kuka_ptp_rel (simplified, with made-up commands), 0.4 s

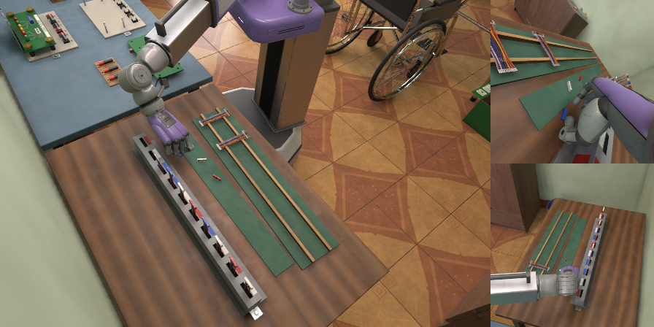R joints -36 82 180 40 -75 -96, 527 492 820, 8 10 -99, -52 86 4, 11, tips 18 27 104, 17 69 106, 6 36 87, -8 32 78, -18 32 70. Torso joints 607. Base. Camera 651 1084 1593, -30 -50 -81, -90 43 7

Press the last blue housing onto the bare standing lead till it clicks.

PTP_REL {A1 0.03, A2 -1.16, A3 1.2, A4 0.12, A5 1.25, A6 -0.21}
GRIP(11.1)
